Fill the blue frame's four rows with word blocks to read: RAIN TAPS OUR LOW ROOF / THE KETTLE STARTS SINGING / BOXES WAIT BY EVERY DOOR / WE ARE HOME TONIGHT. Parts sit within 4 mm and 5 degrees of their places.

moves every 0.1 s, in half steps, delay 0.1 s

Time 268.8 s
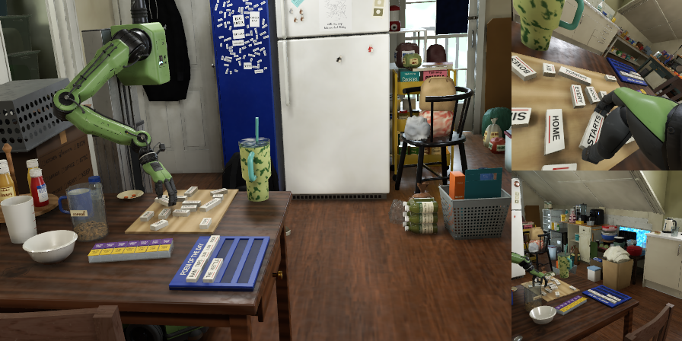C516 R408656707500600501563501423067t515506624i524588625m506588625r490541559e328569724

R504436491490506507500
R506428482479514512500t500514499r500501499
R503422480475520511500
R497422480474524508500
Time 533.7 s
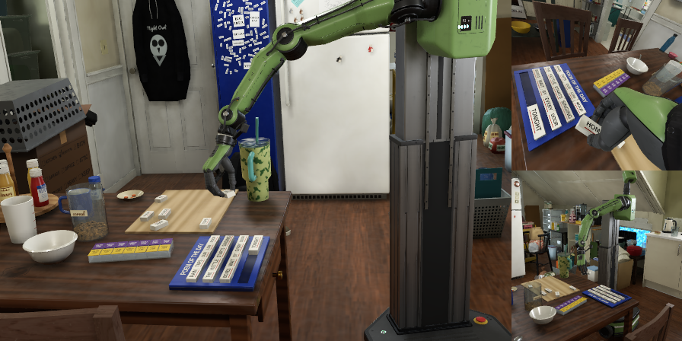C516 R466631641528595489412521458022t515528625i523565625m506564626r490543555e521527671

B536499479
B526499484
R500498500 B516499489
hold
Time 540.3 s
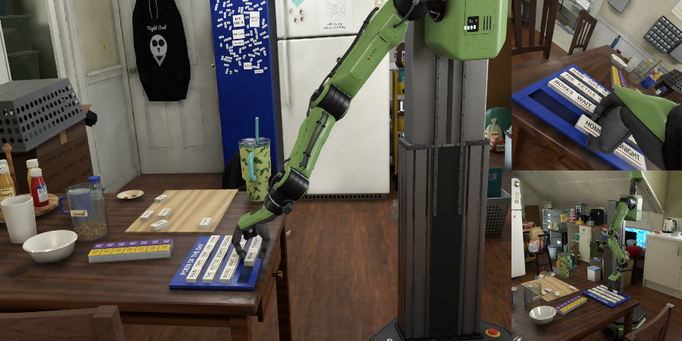C516 R484658588493600502401493514033t516522624i524570625m506569626r490543555e545569634

R500456500502500509500t500503500r500497506
R502454499502500509500r500498507
R502468499r500499506
R500488500r500500504
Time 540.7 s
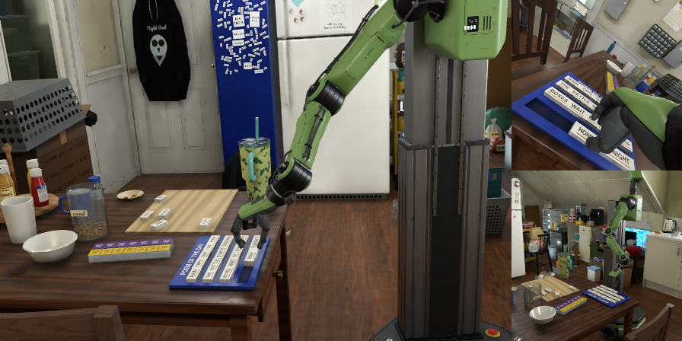C516 R484650588488599503402487514031t515523625i524570625m506569626r490541561e542566640

R500498500r500500503
hold
R502496496500498500500t500496500i499504500m500504500
R506486478496494501500t500488500i499512500m500512500
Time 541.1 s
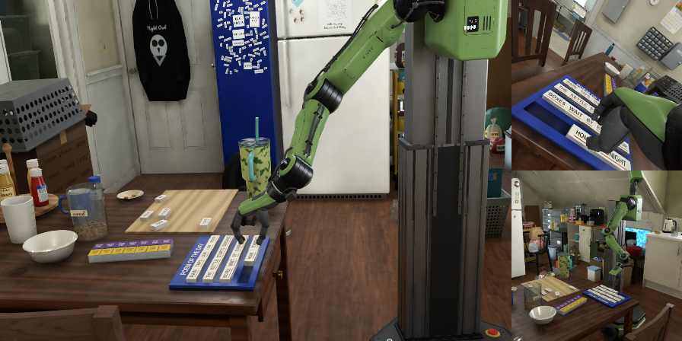C516 R484648588487599503402486514031t515524625i524570625m506570626r490541566e541565641

R513472455493486500500t500485500i500515500m500515500
R524456432488478501500
R531444419487474502500
R539438415487472502500i500501500
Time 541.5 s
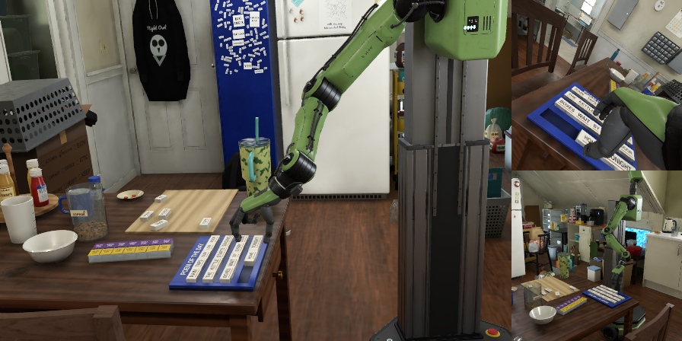C516 R487641577486599496401486504061t515509625i524585625m506585626r490541566e539563642

R545434416487472502500
R552434423487472502500
R555432426487470502500
R559432433487470502500
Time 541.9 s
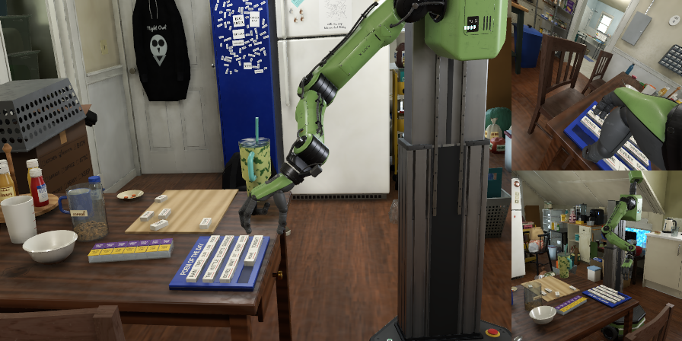C516 R495629562486598485402484488063t515508625i524585625m506585626r490541566e537560642

R563432437487470502500
R568430444487470502500
R573430447487470502500
R576430455487470502500
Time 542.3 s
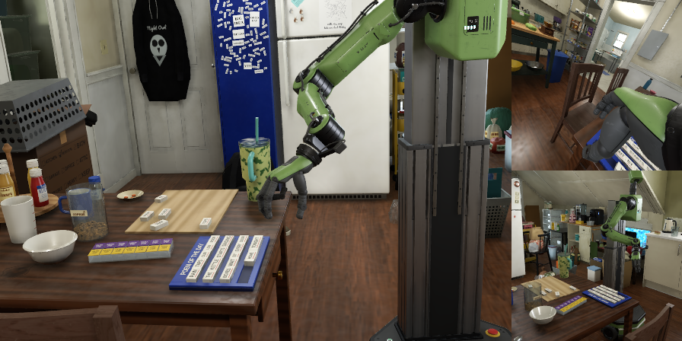C516 R508615549489596474407480469063t515508625i524585625m506585626r490541566e534557642

R580428460487470502500
R583428467488468504500
R585430473488468504500
R588432481488468504500
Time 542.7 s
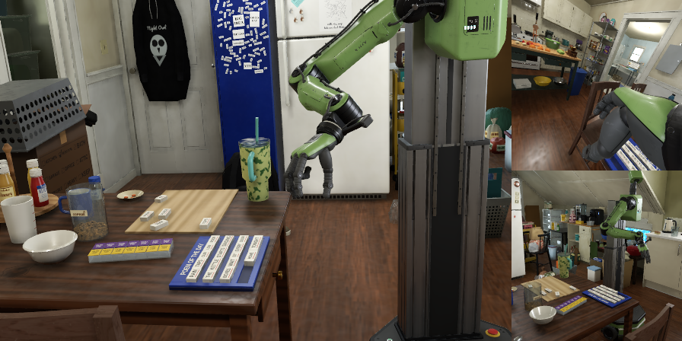C516 R526598539494593463418474449063t515508625i524585625m506585626r490541566e531553642

R589432488490470503500
R591432494488470501500
R590432500488470501500
R592432506488468504500
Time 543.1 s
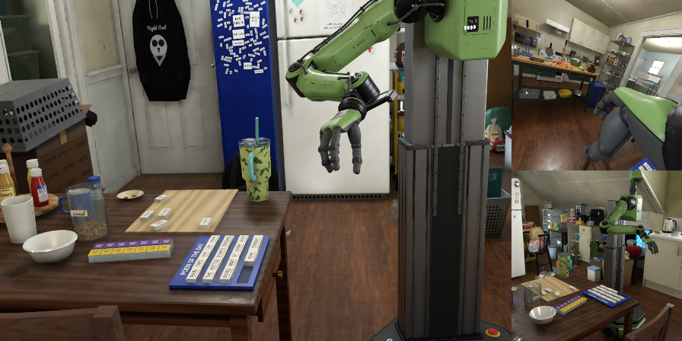C516 R542585537500590456429469437063t515508625i524585625m506585626r490541566e529550642

R590436513490468503500
R575448516491474502500
R556462515494480502500
R532478509
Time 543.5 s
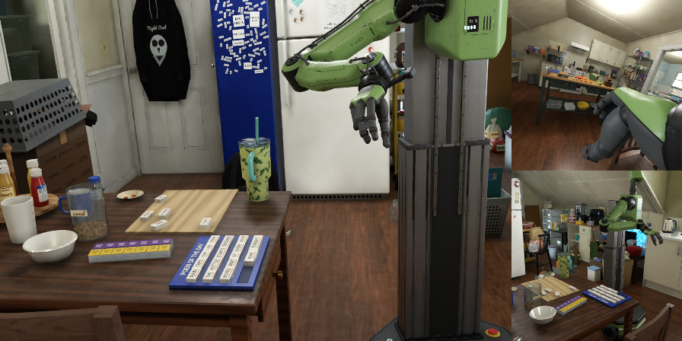C516 R560572539508586450444462426063t515508625i524585625m506585626r490541566e527546642

hold
hold
hold
hold
hold
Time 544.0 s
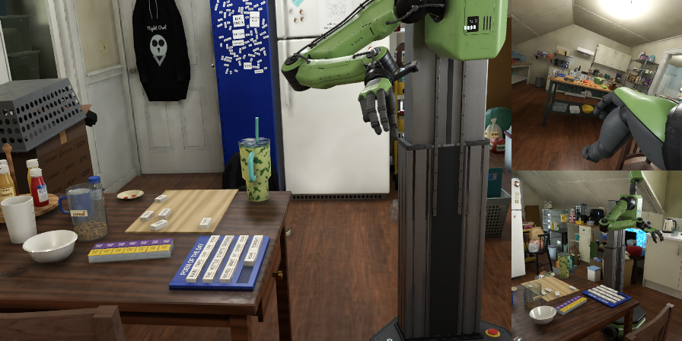C516 R564569540509585449448460424063t515508625i524585625m506585626r490541566e527546642

R502500499
hold
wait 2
B500500499
B500500493
